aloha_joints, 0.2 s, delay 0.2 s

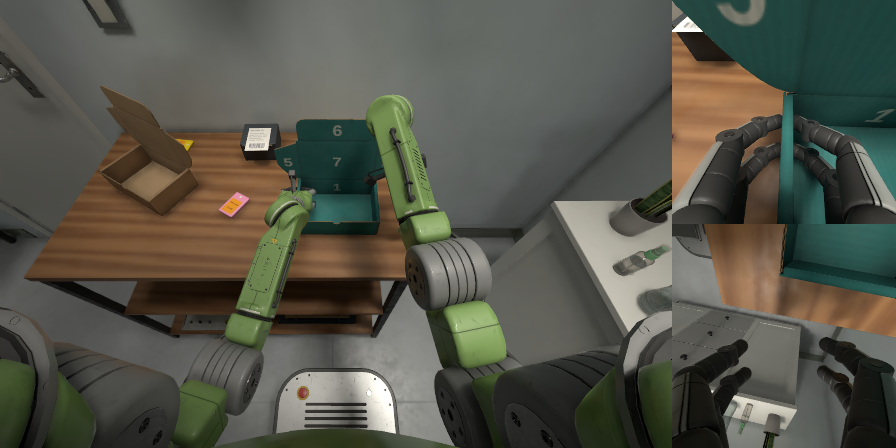R joints -11 8 83 17 46 -157 60, 538 -194 924, -10 -36 -93, 97 15 -17, 79, tips 18 -48 146, 18 47 146, -18 48 146, -18 -48 147. L joints -14 -22 59 66 2 -63 125, 636 113 837, 78 2 -63, 2 -100 -2, 4, tips 18 13 145, 18 -7 145, -18 -7 146, -18 13 145. Torso joints 644. Base. Head 0 56. Camera 103 0 1479, 56 0 -83, 0 -100 0
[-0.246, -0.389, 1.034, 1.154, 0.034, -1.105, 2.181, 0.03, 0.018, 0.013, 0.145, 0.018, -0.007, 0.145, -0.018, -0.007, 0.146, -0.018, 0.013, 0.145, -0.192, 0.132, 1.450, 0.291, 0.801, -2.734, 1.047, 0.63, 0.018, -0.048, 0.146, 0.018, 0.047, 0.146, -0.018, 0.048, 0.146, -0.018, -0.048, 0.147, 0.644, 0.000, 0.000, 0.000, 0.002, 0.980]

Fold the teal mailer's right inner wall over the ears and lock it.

[-0.249, -0.398, 1.031, 1.166, 0.018, -1.088, 2.183, 0.08, 0.018, 0.016, 0.145, 0.018, -0.010, 0.146, -0.018, -0.010, 0.146, -0.018, 0.015, 0.146, -0.192, 0.130, 1.453, 0.291, 0.802, -2.735, 1.048, 0.63, 0.018, -0.048, 0.146, 0.018, 0.048, 0.146, -0.018, 0.048, 0.146, -0.018, -0.048, 0.146, 0.644, 0.000, 0.000, 0.000, 0.003, 0.980]
